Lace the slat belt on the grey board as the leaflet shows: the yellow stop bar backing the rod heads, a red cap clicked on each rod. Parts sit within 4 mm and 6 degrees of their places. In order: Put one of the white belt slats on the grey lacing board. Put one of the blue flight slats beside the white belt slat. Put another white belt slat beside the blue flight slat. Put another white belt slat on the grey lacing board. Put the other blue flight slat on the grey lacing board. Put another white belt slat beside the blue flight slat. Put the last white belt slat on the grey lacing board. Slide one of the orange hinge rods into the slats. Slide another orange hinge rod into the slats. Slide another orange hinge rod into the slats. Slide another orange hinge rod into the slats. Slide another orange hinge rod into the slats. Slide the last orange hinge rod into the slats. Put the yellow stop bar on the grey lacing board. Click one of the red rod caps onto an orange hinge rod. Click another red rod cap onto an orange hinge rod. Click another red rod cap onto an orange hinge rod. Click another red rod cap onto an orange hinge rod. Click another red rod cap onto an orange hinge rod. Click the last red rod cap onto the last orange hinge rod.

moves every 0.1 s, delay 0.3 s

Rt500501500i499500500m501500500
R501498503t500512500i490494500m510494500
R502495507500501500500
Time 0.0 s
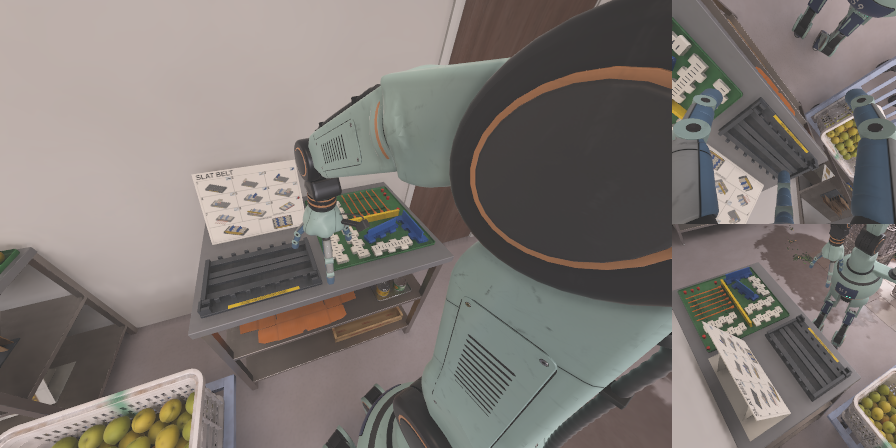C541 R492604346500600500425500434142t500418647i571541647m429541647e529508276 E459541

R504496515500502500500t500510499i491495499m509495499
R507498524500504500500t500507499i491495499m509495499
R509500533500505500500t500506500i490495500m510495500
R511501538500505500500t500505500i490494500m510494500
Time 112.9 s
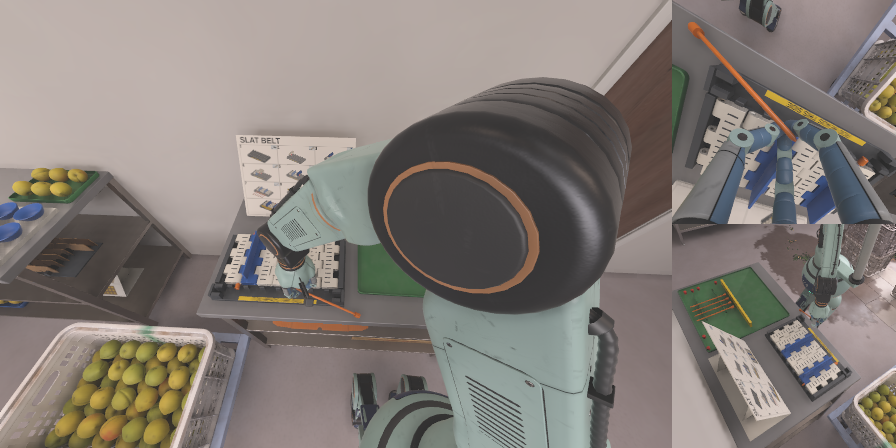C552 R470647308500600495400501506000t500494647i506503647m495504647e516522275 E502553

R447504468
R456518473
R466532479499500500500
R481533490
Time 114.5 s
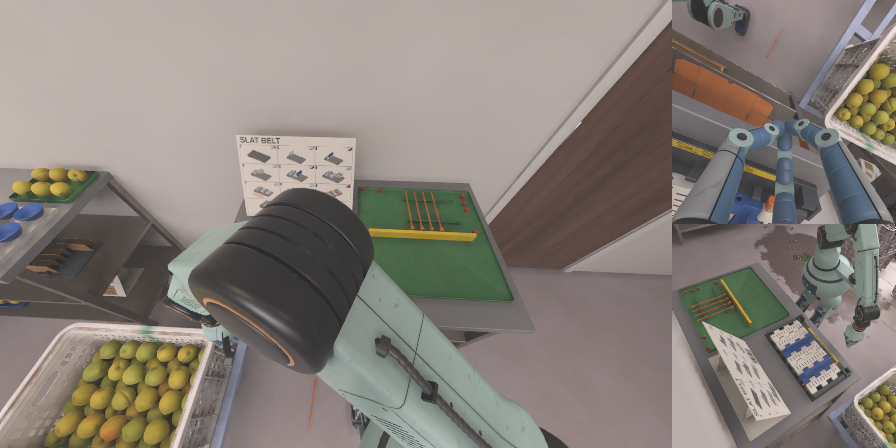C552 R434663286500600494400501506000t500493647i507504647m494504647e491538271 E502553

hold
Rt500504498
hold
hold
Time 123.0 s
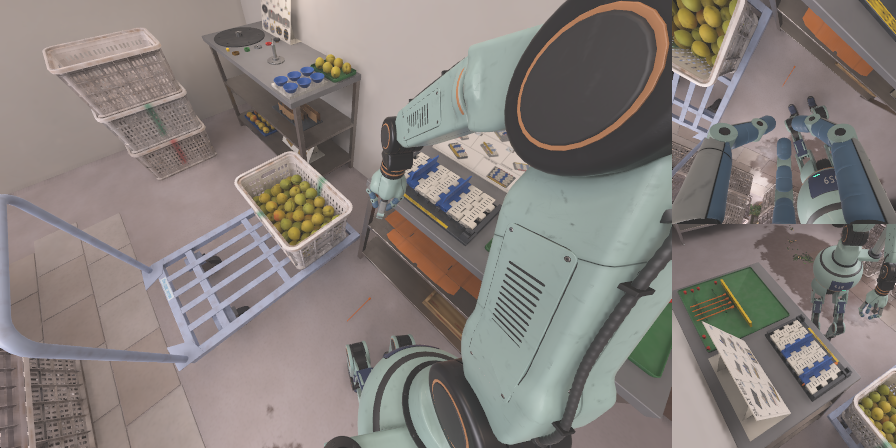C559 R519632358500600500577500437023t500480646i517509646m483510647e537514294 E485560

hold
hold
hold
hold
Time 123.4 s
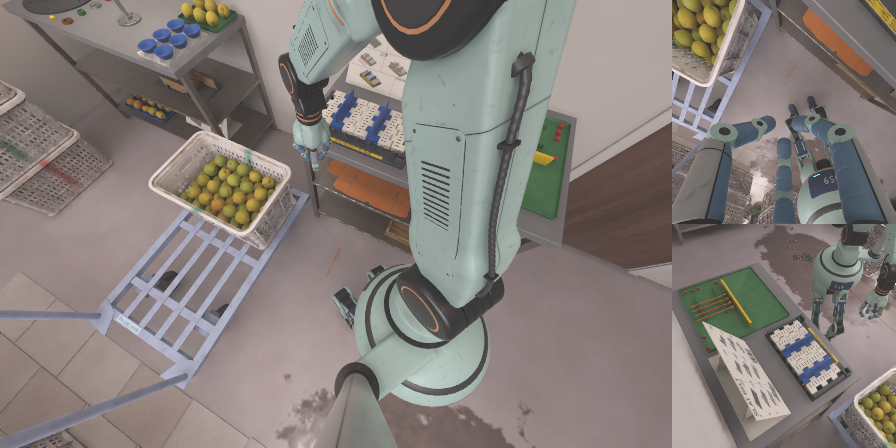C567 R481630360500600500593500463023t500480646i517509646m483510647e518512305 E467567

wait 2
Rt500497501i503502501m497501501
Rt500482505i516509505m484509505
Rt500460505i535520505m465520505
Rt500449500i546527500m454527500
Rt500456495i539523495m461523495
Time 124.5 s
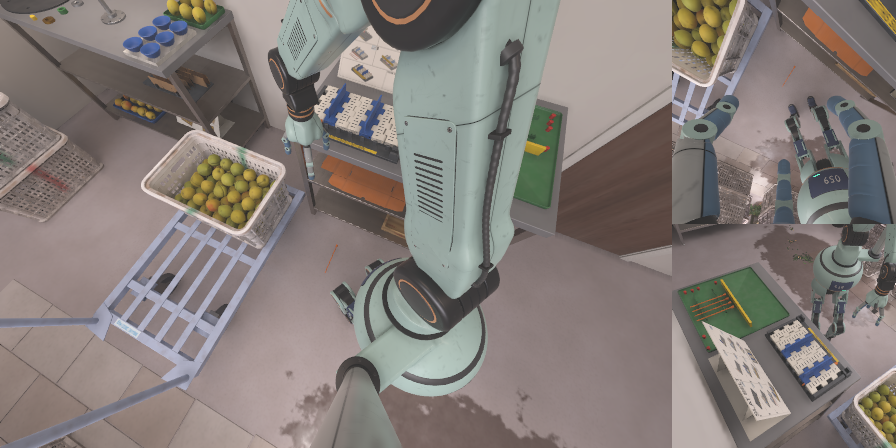C567 R480630360500600500593500464141t500421648i567539648m433539648e517512306 E466568

hold
R500502500
R500506500e500506500
R500511499e501512499
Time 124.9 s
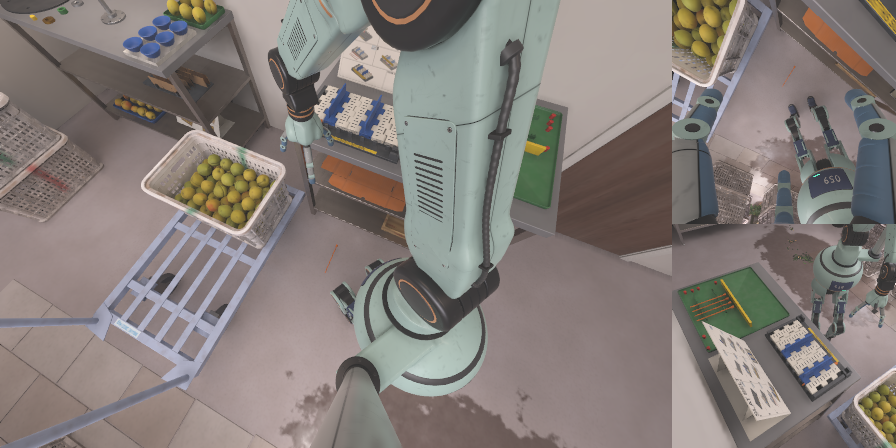C567 R480630360500600500593500464142t500418647i570541647m430541647e517512306 E466568

R501515499e501517498
R501517499e501520499
R500522500e500522500
R499526500e498523502
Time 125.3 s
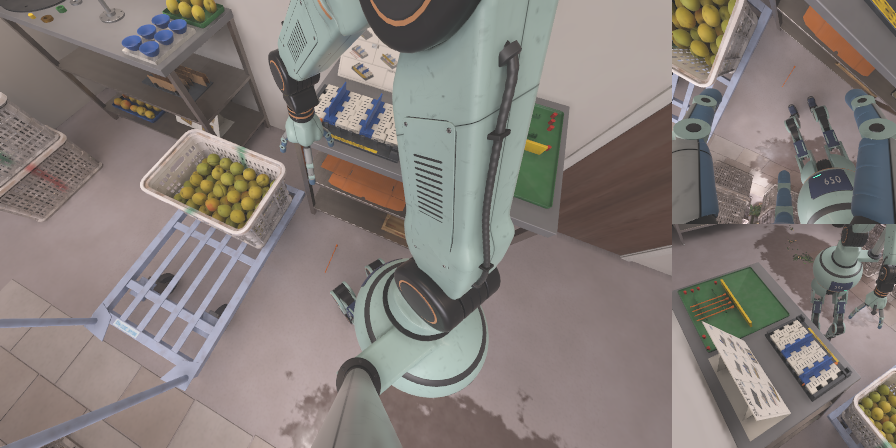C567 R480631360500600500593500464142t500418647i570541647m429541647e517513305 E466568

R500523500e499521502
R500520500e500520501
R500519501e500520500
R500520501e500520501
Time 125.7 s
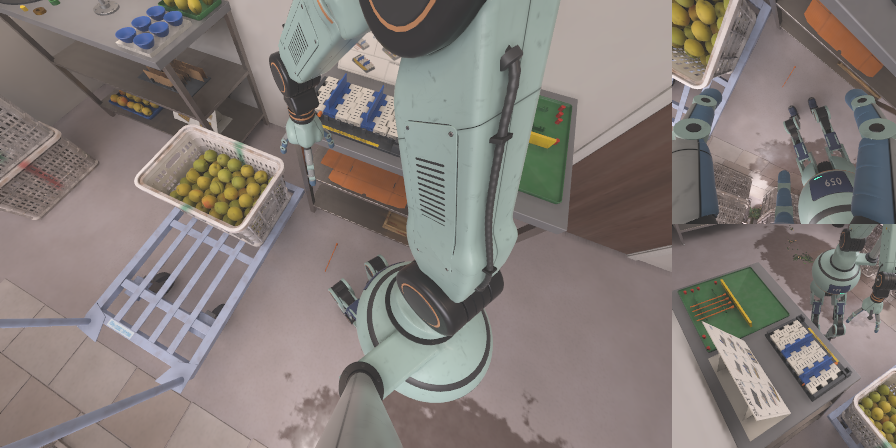C567 R480632359500600500593500464142t500418647i570541647m429541647e517513305 E466568

R500520500e500520501
R500520500e499520501
R500520500e499520501
R500519500e500520501
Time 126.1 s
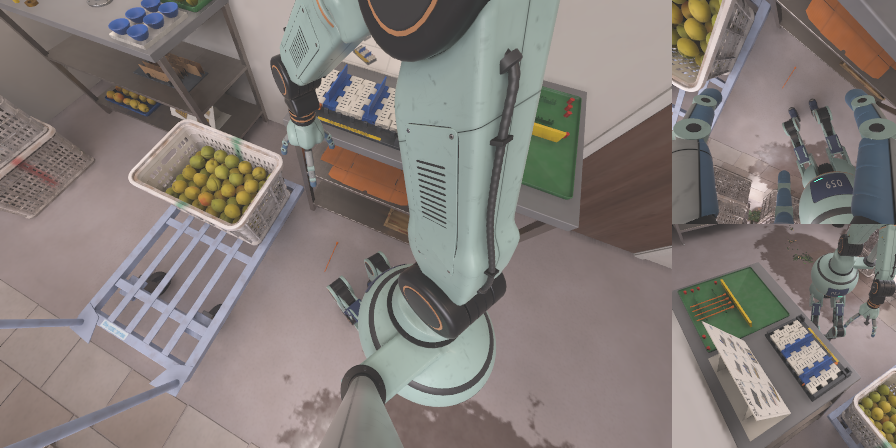C567 R481633359500600500593500464142t500418647i570541647m429541647e517514305 E466568

R500520500e499520501
R500521500e499520501
R499520501e499520501
R499520501e499521501
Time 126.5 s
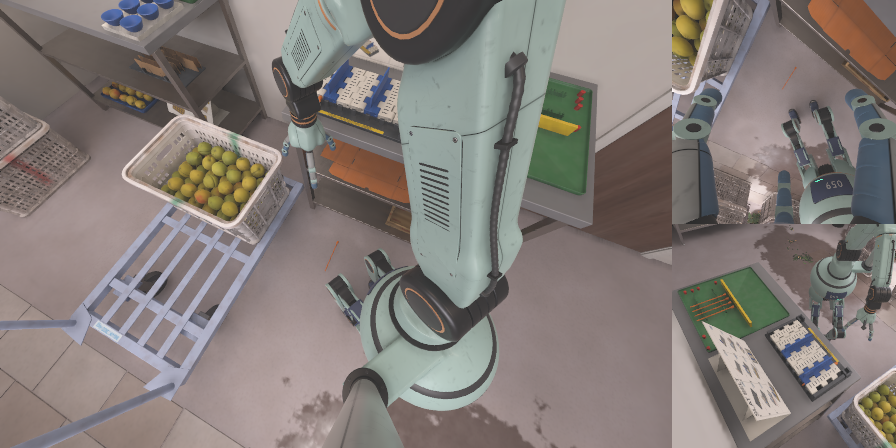C567 R481633358500600500593500464142t500418647i570541647m429541647e518514304 E466568

R500521500e499521501
R500521500e500521501
R500519501e500520500
R500520500e500520501
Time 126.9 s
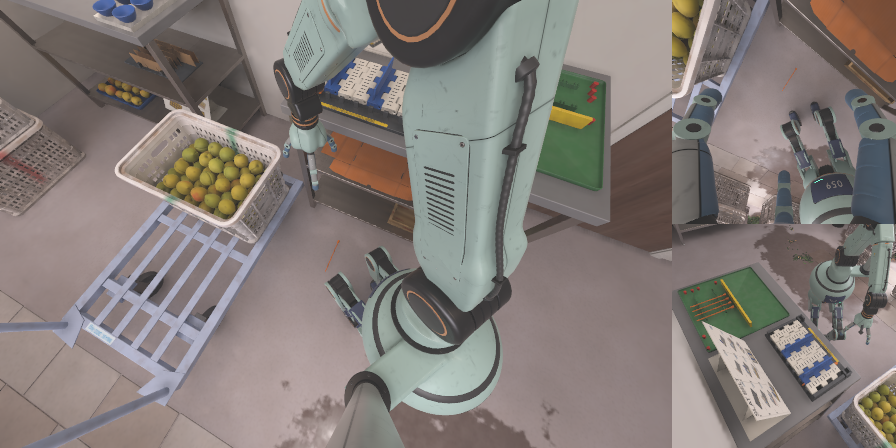C567 R482633356500600500593500464142t500418647i570541647m429541647e519514303 E466568

R500518500e500519500
R500518500e500519500
R500519500e500519500
R500518500e500518500
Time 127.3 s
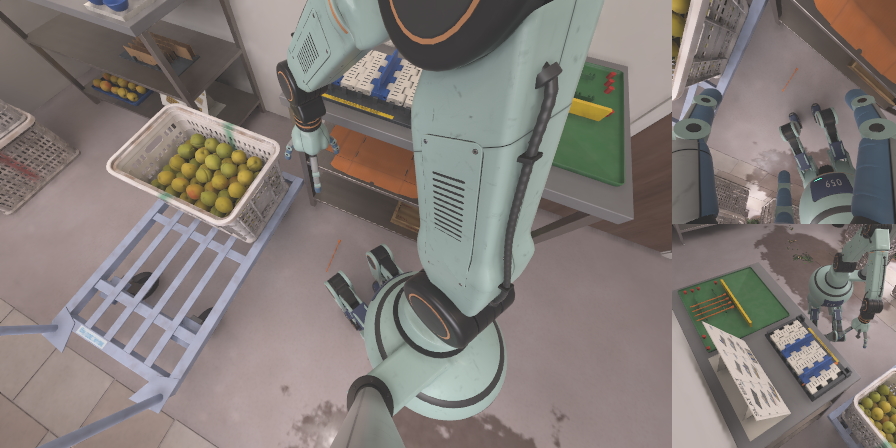C567 R484632353500600500593500464142t500418647i570541647m429541647e521513300 E466568

R500516500e501517499
R500512499e501514498
R501508499e501508499
hold
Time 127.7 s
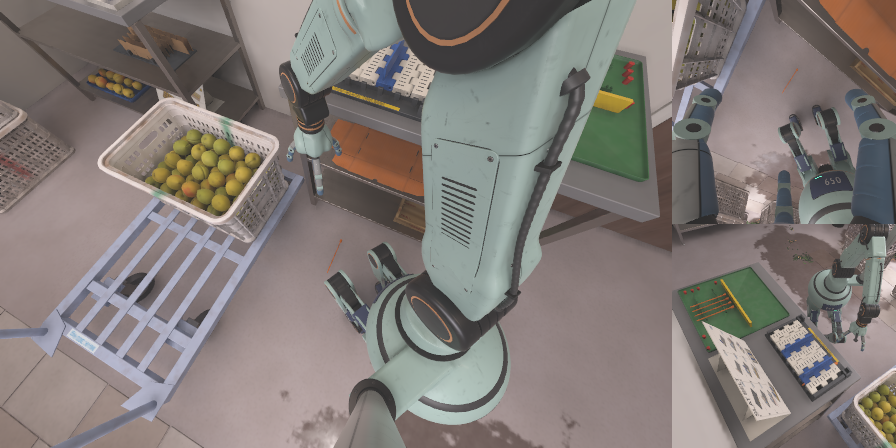C567 R486630351500600500593500464142t500418647i570541647m429541647e523510297 E466568

hold
R500502500t500501500i499499500m501499500
R500510500t500512500i489494500m510494500
R500519500t500512500m510494500
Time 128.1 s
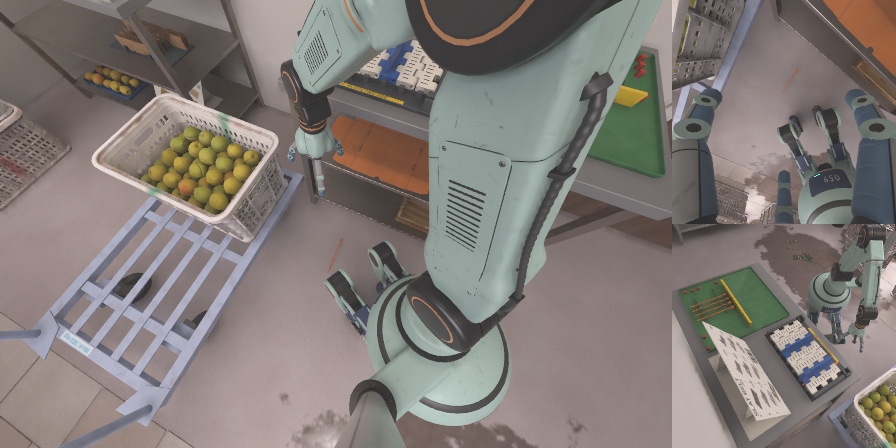C567 R487629350500600500593500464142t500418647i570541647m429541647e524510296 E466568

R499530500t500511500i490494500m509495500
R500538500t500507500i491494500m509495500
R500543500t500506500i490494500m509494500
R500544500t500505500i490494500m509495500
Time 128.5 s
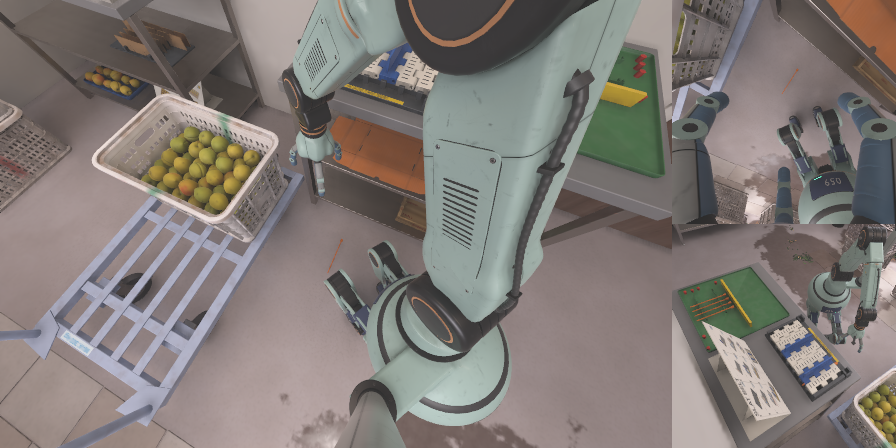C567 R487637350500600500593500464123t500430647i559535647m440535647e521512300 E466568

R500544500t500506500i490495500m509495500
R500546500t500507500i490494500m509495500
R500545500t500508499i490494499m509494499
R500544500t500509499i490494495m510494498
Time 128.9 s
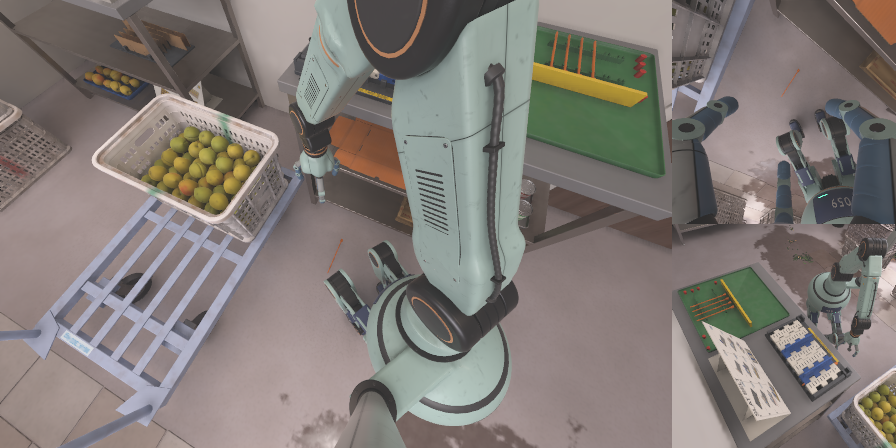C567 R487654350500600500593500464103t500437647i549528647m449529647e513522311 E466568

R500544500t500509500i490494491m510494494
R500545500t500509500i489494487m510494490
R500544500t500511496i490494490m511494488
R501543500t500512492i490495495m510494492
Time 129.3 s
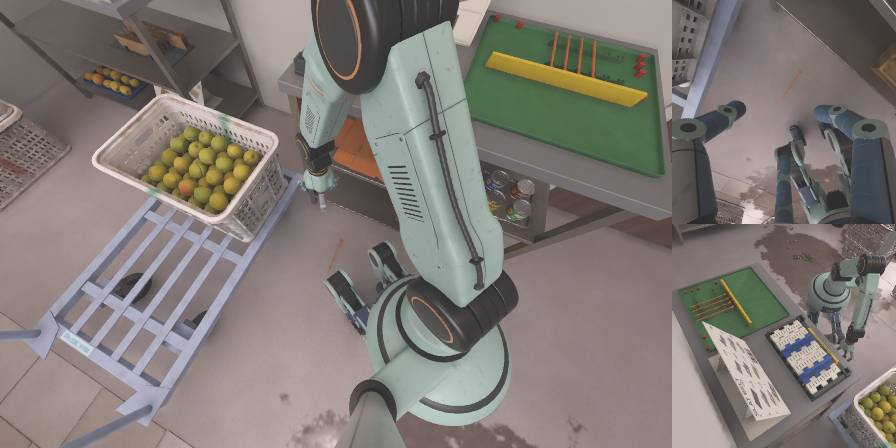C567 R486676350500600499593500464074t500448646i534520642m463521645e506534321 E466568

R501544500t500512490i491495499m510495496
R500545500t500513490i495497500m509495499
R500545500t500510493i495497499m505497499
R500545499t500507497m505497500
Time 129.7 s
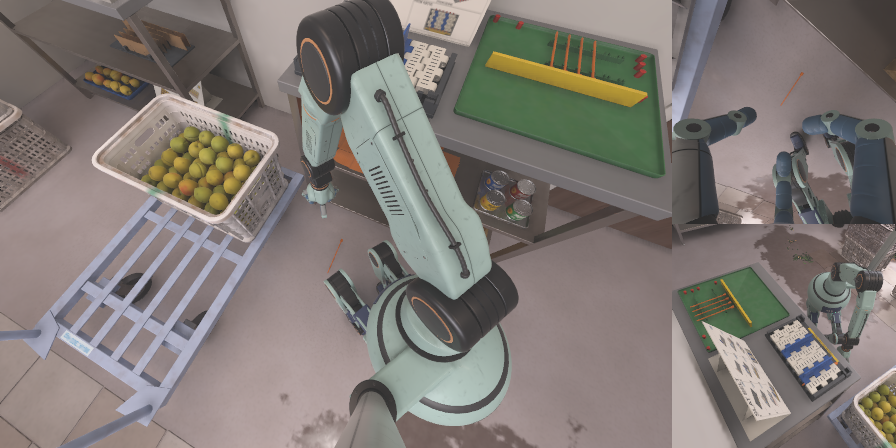C567 R487693350500600500593500464048t500461641i524514633m474515634e501550329 E466568

R500544499t500505499i497498500m503498500
R500544499t500504500
R500544500t500504500
R500544500t500503499i499499499m502499499
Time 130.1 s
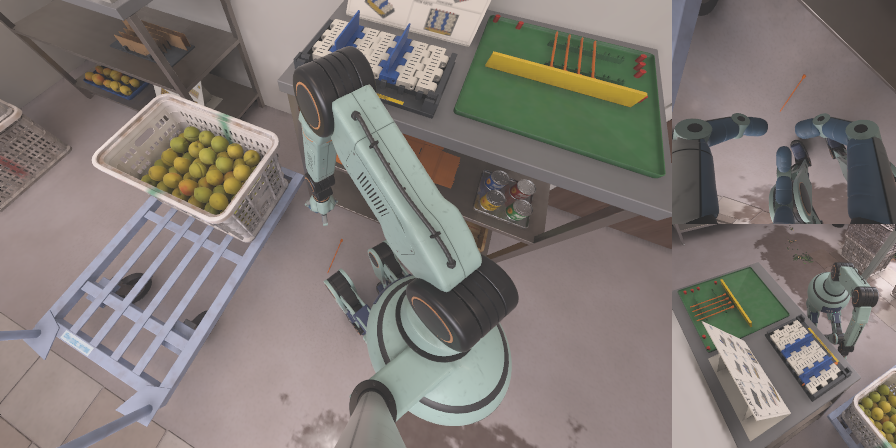C567 R487712350500600499593500464030t500473633i518510632m482511633e497568335 E466568

R500544500t500505498i496498497m505497497
R501544499t500501500i498499499m502499499
R501541498t500503499i496498498m504498498
R502540497t500500501i502501501m497502501
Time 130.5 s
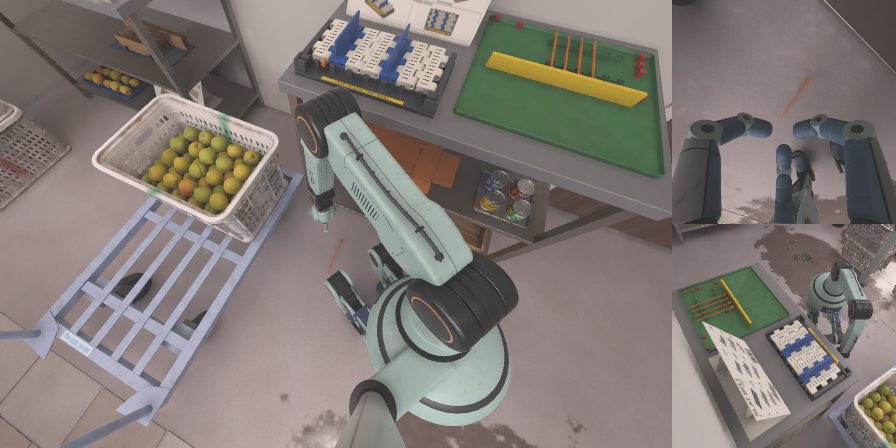C567 R487735350500600499593500464022t500479632i516509632m485509632e495587338 E466568

R504536495i503502502
R506532494t500500501i503502502
R507529493501501500500
R508526492
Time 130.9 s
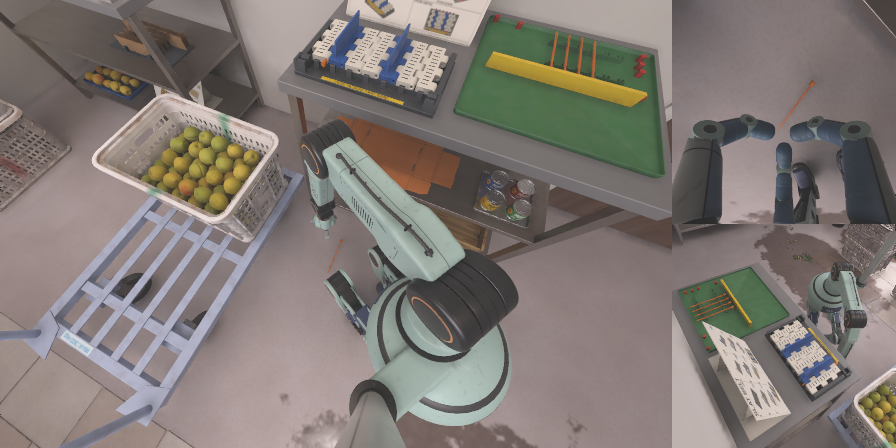C567 R488752349500600499593500464021t500480632i515509632m485509632e495604338 E466568

R508524492
R508524492
R508524492500501500500
R508524492
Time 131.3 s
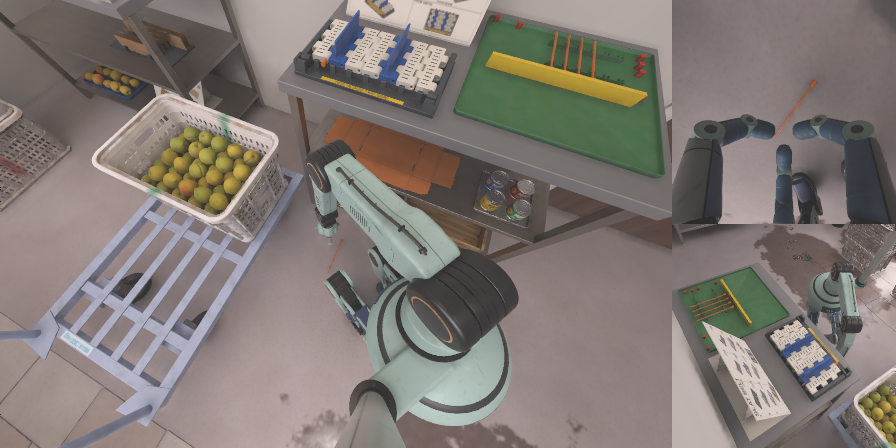C567 R491762346500600500593500464023t500481632i517510633m483510632e497615336 E466568

R508524491
R508524491
R508524492
R508524492
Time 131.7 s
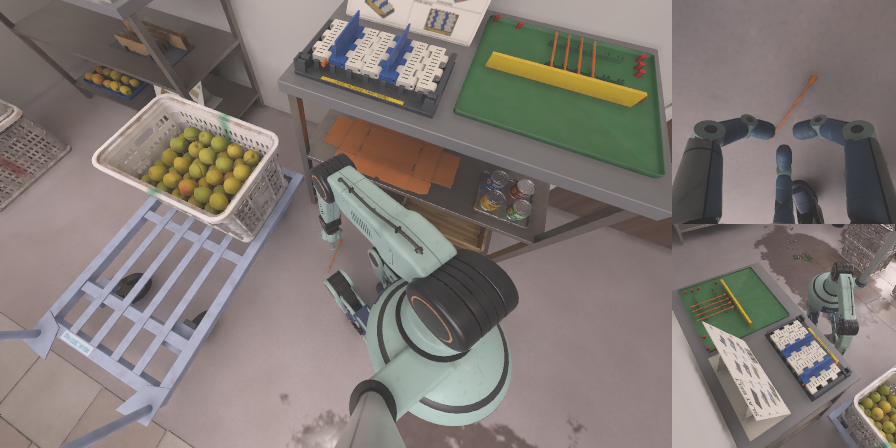C567 R494773343500600500593499463023t500481632i517510633m483510632e499626334 E466568

R508523491500501501500
R508523492
R507520493
R504511496
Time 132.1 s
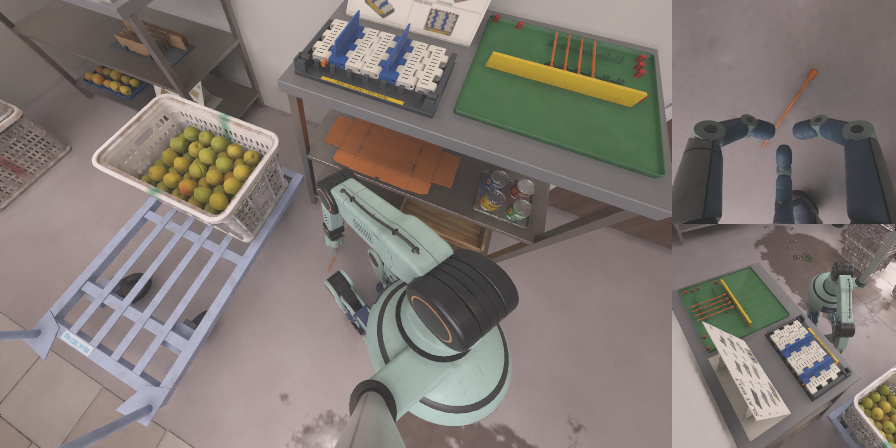C567 R498785338501600500593499462023t500481632i517510633m483510632e502636331 E466568

R501504499
hold
hold
hold
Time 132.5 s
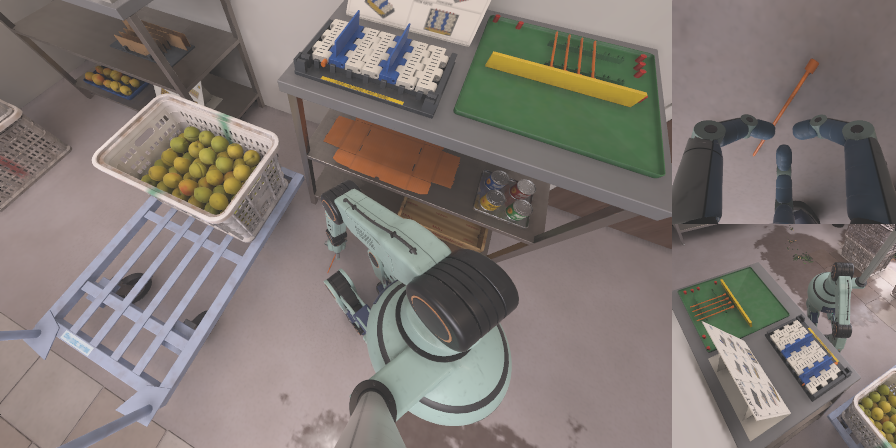C567 R500790337501600500592500462023t500481632i517510633m483510632e504642328 E466568

R501506500500500500500
R502513500
R503516500
R502516501
